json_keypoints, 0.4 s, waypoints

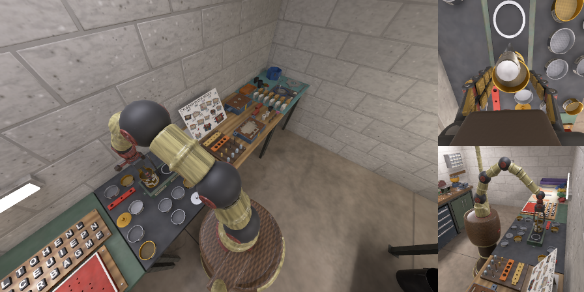R 627 99 167, 0 0 -100, -100 0 0, 79. Base. Camera 28 135 961, 39 -48 -79, -77 -64 1
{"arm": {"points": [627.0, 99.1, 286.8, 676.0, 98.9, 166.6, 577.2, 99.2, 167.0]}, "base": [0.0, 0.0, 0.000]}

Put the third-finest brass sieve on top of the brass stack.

{"arm": {"points": [626.7, 98.8, 285.2, 684.0, 98.5, 164.9, 568.1, 98.8, 165.6]}, "base": [-0.1, 0.0, 0.000]}
